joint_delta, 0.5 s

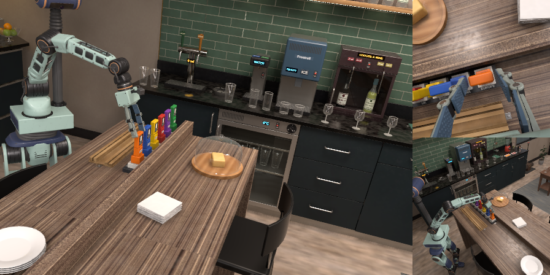R joints 2 37 38 72 -21 57 -4, 640 268 194, 28 22 -93, 63 -78 0, 62. Torso joints 451. Base. Camera 2030 -442 842, -73 57 -39, 57 81 12

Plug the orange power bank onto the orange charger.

R530426521511541556485517 B500500500
